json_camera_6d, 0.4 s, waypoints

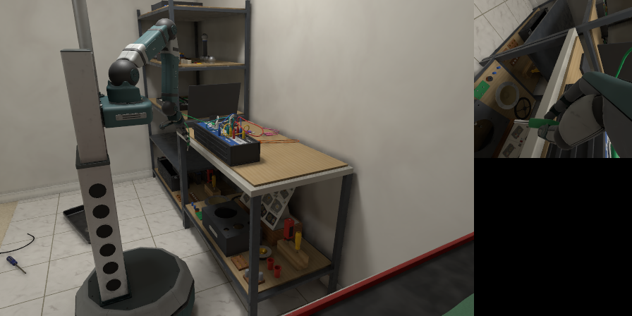R -269 -99 1710, 47 82 33, -18 -27 95, 2, tips 15 34 124, 16 56 125, 7 45 62. Base. Camera 1339, 0 -94 -35
{"arm": {"position": [-0.269, -0.099, 1.710], "rotation": [-0.864, 0.503, -0.019, -0.179, -0.272, 0.945], "gripper": 0.002, "thumb": [0.015, 0.034, 0.124], "index": [0.016, 0.056, 0.125], "middle": [0.007, 0.045, 0.062]}, "base": [0.000, 0.000, 0.000]}

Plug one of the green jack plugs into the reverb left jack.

{"arm": {"position": [-0.276, -0.196, 1.674], "rotation": [-0.868, 0.491, -0.075, -0.205, -0.217, 0.954], "gripper": 0.000, "thumb": [0.021, 0.057, 0.115], "index": [0.019, 0.037, 0.117], "middle": [0.007, 0.045, 0.062]}, "base": [0.000, 0.000, 0.000]}
